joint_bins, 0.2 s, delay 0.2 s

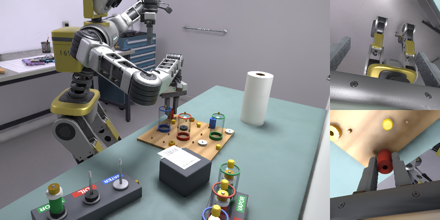R joints 70 43 -79 120 -104 95 -43, 359 -139 39, 0 0 -100, -89 -47 0, 24. L joints 125 40 -82 126 -49 97 -89, 255 115 287, 0 0 -100, 0 -100 0, 110. Torso joints 377. Base. Camera 311 -1145 476, 2 92 -39, 100 0 5

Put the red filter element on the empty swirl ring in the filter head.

135 128 134 131 138 135 130 38 128 128 128 128 128 128 128 255 128 128 128 128
